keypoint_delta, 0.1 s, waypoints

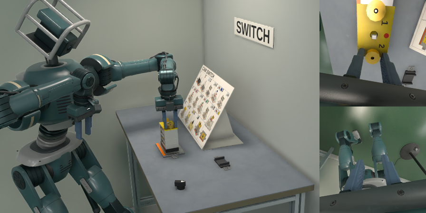R -309 563 1289, -14 99 9, -57 -1 -82, 33. L 0 654 1531, 0 100 0, 100 0 10, 31. Base. Camera 1586, -2 35 94, 100 7 0

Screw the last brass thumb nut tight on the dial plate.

R500500500 L500500499484500533514500470 B500500500
